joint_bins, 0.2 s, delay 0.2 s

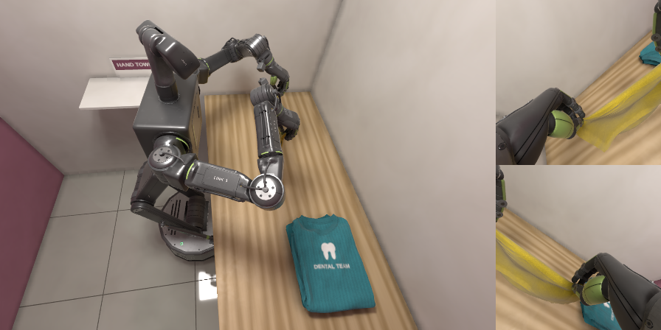R joints 99 25 -70 117 68 -101 81, 434 -21 369, 3 5 -100, 99 10 3, 0, tips 16 44 122, 22 59 126, 5 56 125, -13 50 122, -27 51 110. L joints 81 55 -47 127 71 -102 59, 430 206 367, 3 -5 -100, -100 5 -4, 0, tips 14 -47 121, 22 -58 126, 2 -55 125, -12 -50 121, -28 -52 109. Torso joints 461. Base. Camera 233 -625 1020, 7 56 -82, 100 -2 7

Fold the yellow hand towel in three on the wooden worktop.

128 128 128 128 128 128 128 0 128 128 128 128 128 128 128 128 128 128 128 128 128 128 128 128 128 128 128 128 128 128 0 128 128 128 128 128 128 128 128 128 128 128 128 128 128 128 128 128 128 128
